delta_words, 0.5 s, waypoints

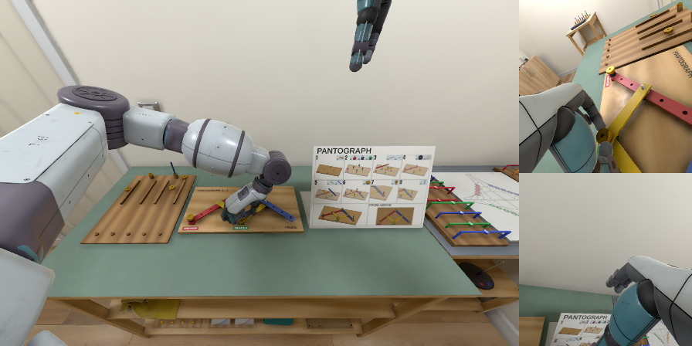R 208 42 433, 0 100 0, 45 0 89, 119, tips 21 -14 152, 30 130 154, 6 130 155. L -65 531 381, 1 100 2, 91 -1 41, 11, tips 25 -36 133, 26 -79 135, 9 -56 79. Base. Camera 570, 0 63 77, 100 0 0

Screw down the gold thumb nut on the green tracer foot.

R right 0 tipaway 0t500500500i500500500m500500500 L right 3 up 6 away 4 ccw 51 open 4t500503500i500496500m500501505 B500500500
